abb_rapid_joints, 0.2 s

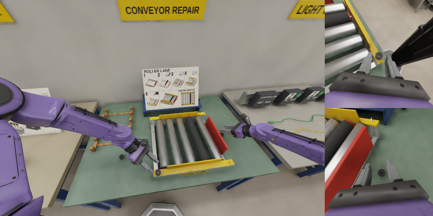R joints 113 69 33 85 -7 -30 105, 585 -403 75, 56 47 -68, 64 -77 0, 43. L joints 135 25 21 127 29 -40 61, 315 55 137, -33 -66 -68, -89 45 0, 38. Torso joints 765. Base. Camera 133 3 685, 72 3 -69, 4 -100 0
T_ROB_R: MoveAbsJ [112.7,69.1,32.5,85.3,-7.3,-30.2,105.3], vmax, fine, tool0;
T_ROB_R: g_MoveTo 42.8;
T_ROB_L: MoveAbsJ [134.9,25.5,21.1,127.0,28.9,-40.2,60.6], vmax, fine, tool0;
T_ROB_L: g_MoveTo 38.3;
Set_torso [764.7];
Set_base [0.0,0.0,0.0];

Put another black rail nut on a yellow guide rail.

T_ROB_R: MoveAbsJ [109.7,68.7,34.4,84.2,-5.6,-29.8,103.1], vmax, fine, tool0;
T_ROB_L: MoveAbsJ [134.9,25.4,21.2,126.9,28.9,-40.3,60.6], vmax, fine, tool0;
